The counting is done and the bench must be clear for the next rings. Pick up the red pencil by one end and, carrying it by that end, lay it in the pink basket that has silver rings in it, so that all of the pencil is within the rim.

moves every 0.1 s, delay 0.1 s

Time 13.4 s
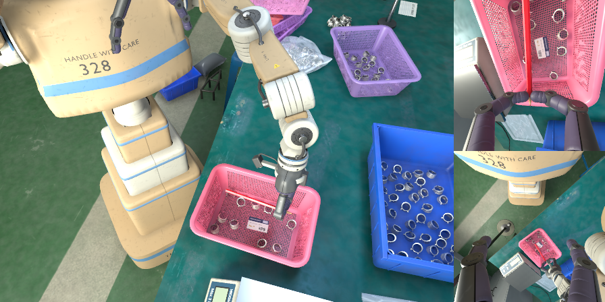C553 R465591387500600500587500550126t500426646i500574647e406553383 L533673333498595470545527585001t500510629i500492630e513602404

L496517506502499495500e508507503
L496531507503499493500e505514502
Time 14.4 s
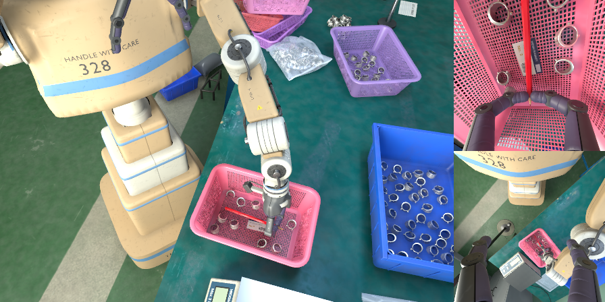C553 R465591387500600500587500550126t500426646i500574647e406553383 L533703335509596475547518587001t500510629i500492630e508620403

L498508503
L498504503
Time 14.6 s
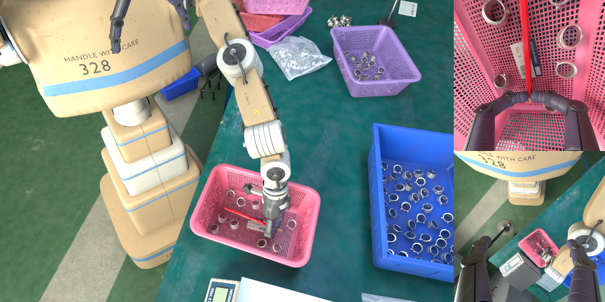C553 R465591387500600500587500550126t500426646i500574647e406553383 L532705335509596475547518587001t500510630i500492630e507621403

L498500502
hold
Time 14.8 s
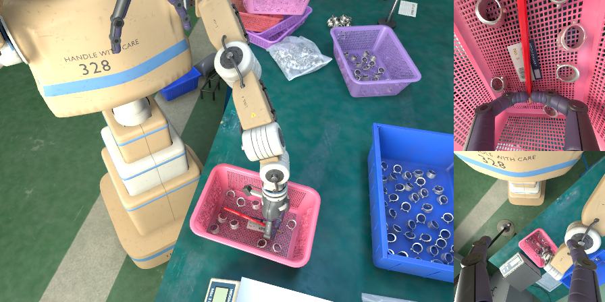C553 R465591387500600500587500550126t500426646i500574647e406553383 L532706335509596475547518587001t500510630i500492630e506622403

L499498503t500496498i500508495
Lt500497498i500506496
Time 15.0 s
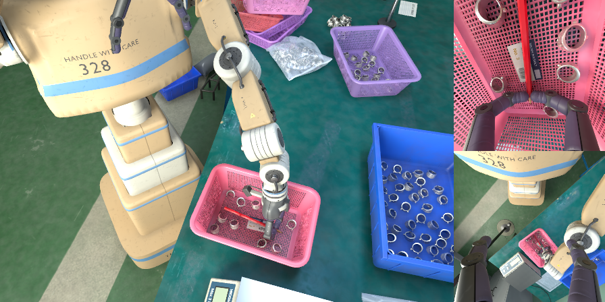C553 R465591387500600500587500550126t500426646i500574647e406553383 L532706335510596475547518587001t500510630i500492630e506622402

Lt500499500i500502499
Lt500501500i500499500
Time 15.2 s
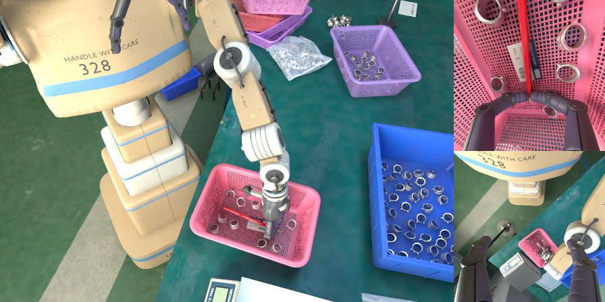C553 R465591387500600500587500550126t500426646i500574647e406553383 L532706335509596475547518587001t500510630i500492630e506622403

Lt500503500i500497500
Lt500505500i500495500
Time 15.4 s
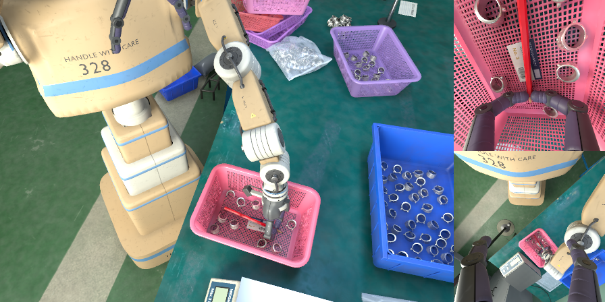C553 R465591387500600500587500550126t500426646i500574647e406553383 L533706335510596475547518587002t500510630i500491630e506622403

Lt500504500i500495500
hold
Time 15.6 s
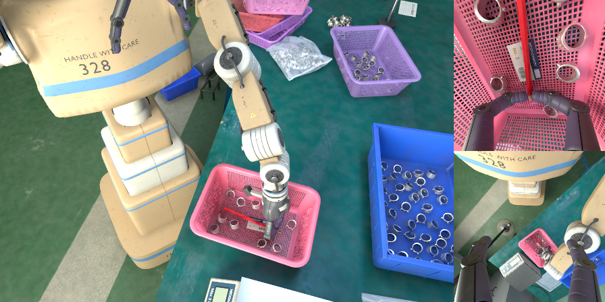C553 R465591387500600500587500550126t500426646i500574647e406553383 L533706335510596475547518587009t500514630i500488630e506622403

hold
L498497503i500499500
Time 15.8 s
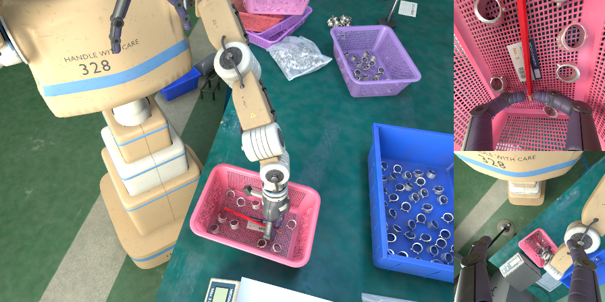C553 R465591387500600500587500550126t500426646i500574647e406553383 L533706335510596475547518587012t500515630i500486630e506622403

L498491503e506494501
L498483503e514486502
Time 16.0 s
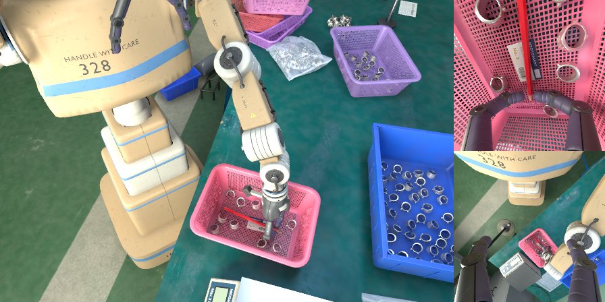C553 R465591387500600500587500550126t500426646i500574647e406553383 L532705335510596475547518587013t500515630i500486630e507621403

L498472503e520477504
L498463504
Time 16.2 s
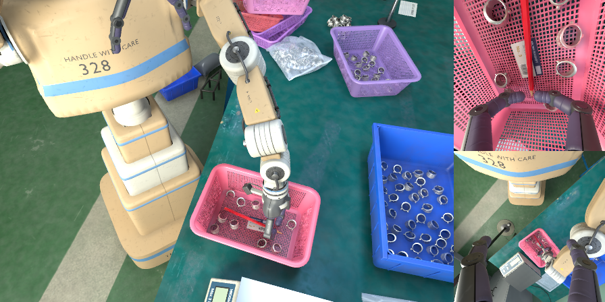C553 R465591387500600500587500550126t500426646i500574647e406553383 L532702335510596475547518587013t500515630i500486630e509619403

L498453504
L498447503
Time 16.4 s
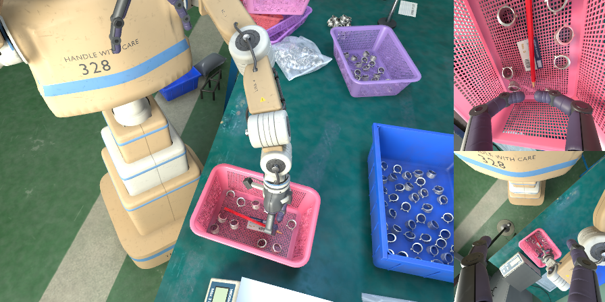C553 R465591387500600500587500550126t500426646i500574647e406552383 L533694335510596474547518587013t500515630i500486630e514613404

L498448503
L497455503
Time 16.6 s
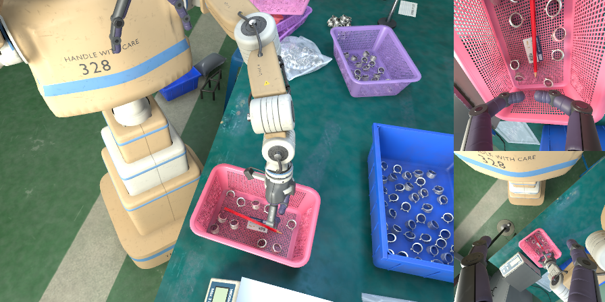C553 R465591388500600500587500550126t500426646i500574647e406552383 L532683335510596474547518586013t500515630i500486630e517606405

L498471503
hold
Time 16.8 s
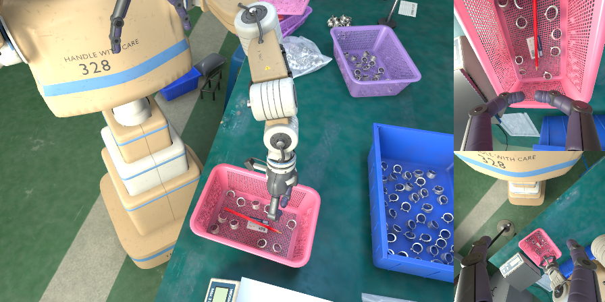C553 R465591388500600500587500550126t500426646i500574647e406552383 L532674335510596474547518587013t500515630i500486630e517599406

hold
hold
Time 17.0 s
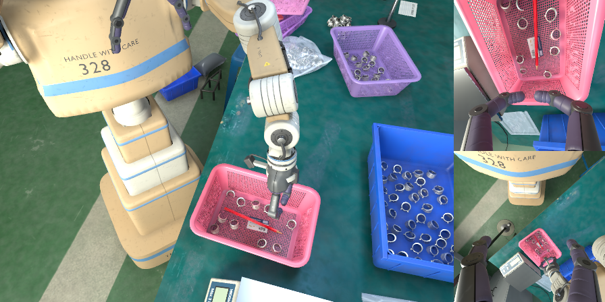C553 R465591387500600500587500550126t500426646i500574647e406553383 L532674335510596475547518587013t500515630i500486630e516599406

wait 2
L497498503
L496497504
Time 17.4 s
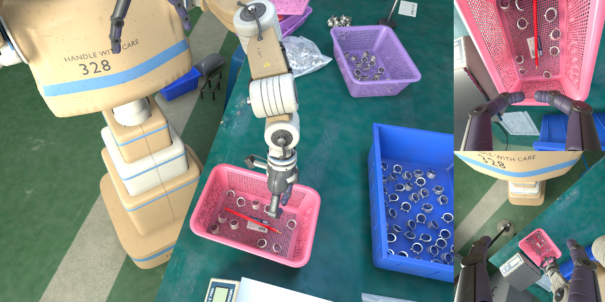C553 R465591387500600500587500550126t500426646i500574647e406553383 L532674335510596475547518587013t500515630i500486630e516599406

hold
hold
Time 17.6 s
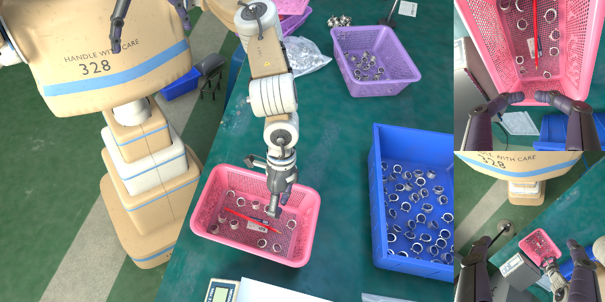C553 R465591387500600500587500550126t500426646i500574647e406552383 L532674336510596475547518587013t500515630i500486630e517599406

hold
L497486505t500506500i500494500
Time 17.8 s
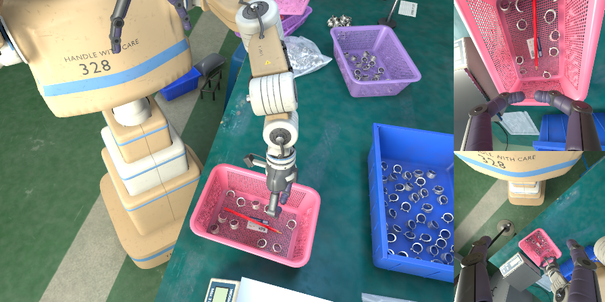C553 R465591387500600500587500550126t500426646i500574647e406553383 L532673336510596475547518587013t500515630i500486630e517599406

L496474509t500517502i500482501
L494470516t500520508i500471516e514477513
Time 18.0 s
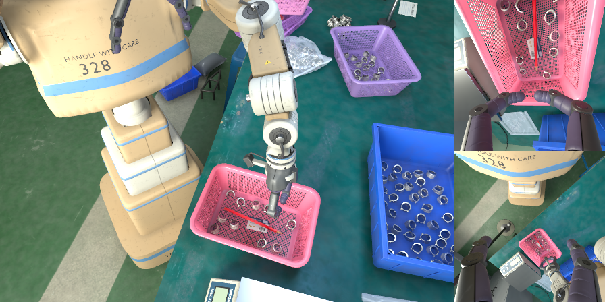C553 R465591387500600500587500550126t500426646i500574647e406553383 L532672336510596475547518587015t500517630i500485630e518598407

L491474522t500530515i500466516e519476518
L491481523t500533513i500463511e516480517
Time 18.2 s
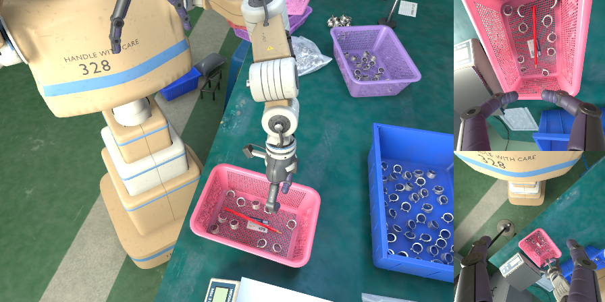C553 R465591387500600500587500550126t500426646i500574647e406553383 L530665340510596474547518587054t500534636i500463641e524590412

L493487518t500533507i500472503e510486512
L495494511t500519502i500480499e504492506
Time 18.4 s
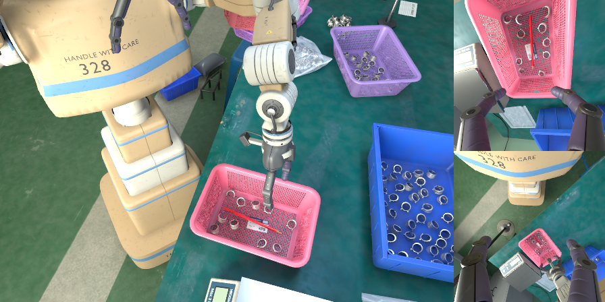C553 R465591388500600500587500550126t500426646i500574647e406553383 L529662343510596474547518586088t500551645i500446647e526588414

Lt500512499i500490499
hold
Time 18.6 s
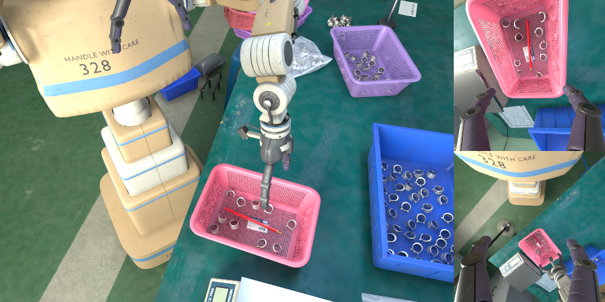C553 R465591388500600500587500550126t500426646i500574647e406553383 L528660346510596474547518587125t500570647i500429647e527586416

L499498501
hold
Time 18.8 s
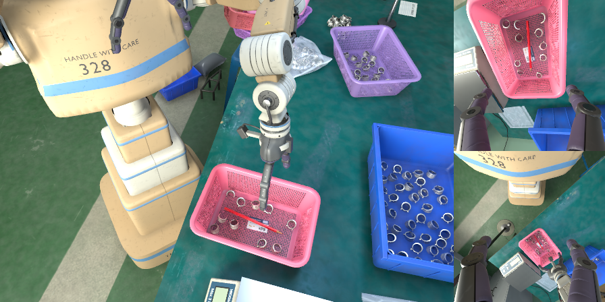C553 R465591387500600500587500550126t500426646i500574647e406553383 L528660346510596475547518587126t500574646i500426646e527586416

hold
hold
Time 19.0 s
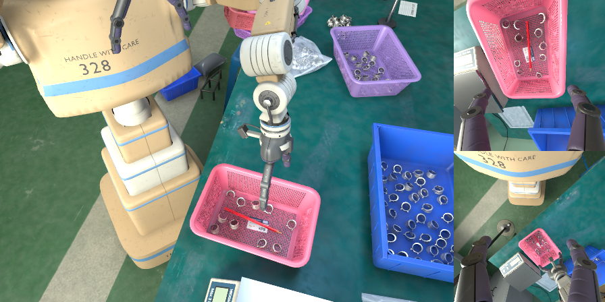C553 R465591387500600500587500550126t500426646i500574647e406553383 L528660346510596475547518587126t500574646i500426646e527586416

L499498500
hold
hold
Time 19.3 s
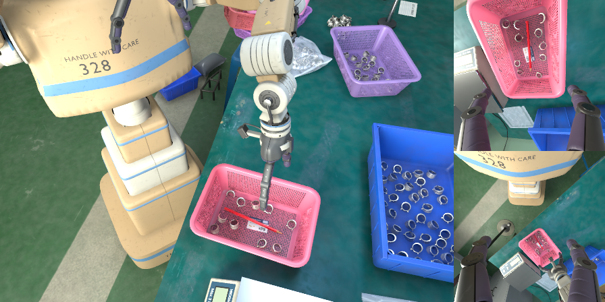C553 R465591388500600500587500550126t500426646i500574647e406553383 L529660346510596475547518587126t500574646i500426646e527586416

hold
hold
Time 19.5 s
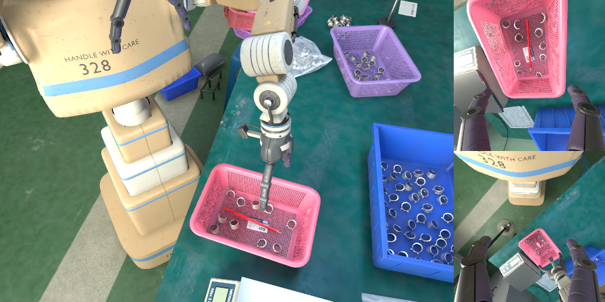C553 R465591387500600500587500550126t500426646i500574647e406553383 L529660346510596475547518587126t500574646i500426646e527586416

hold
hold
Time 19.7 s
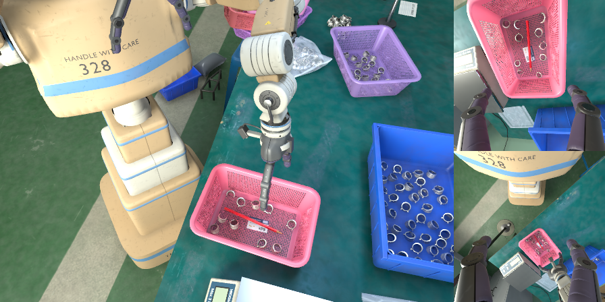C553 R465591387500600500587500550126t500426646i500574647e406553383 L529660346510596475547518587126t500574646i500426646e527586416

hold
L498499501
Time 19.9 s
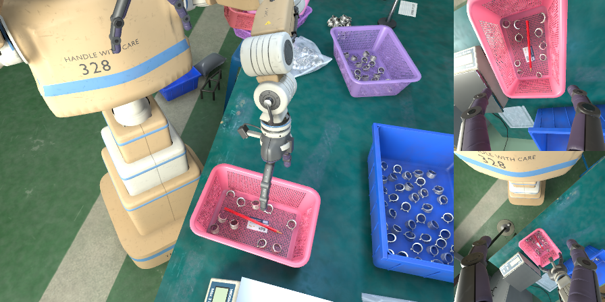C553 R465591387500600500587500550126t500426646i500574647e406553383 L529660346510596475547518587126t500574646i500426646e527586416

hold
hold
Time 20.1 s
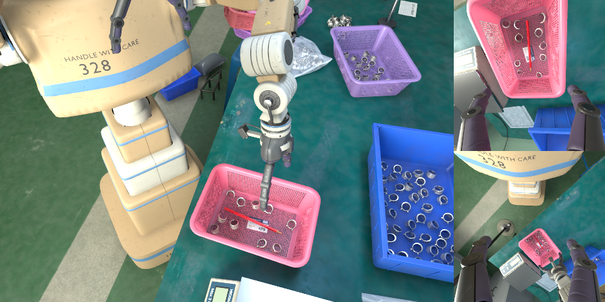C553 R465591387500600500587500550126t500426646i500574647e406553383 L529660346510596475547518587126t500574646i500426646e527586416

done
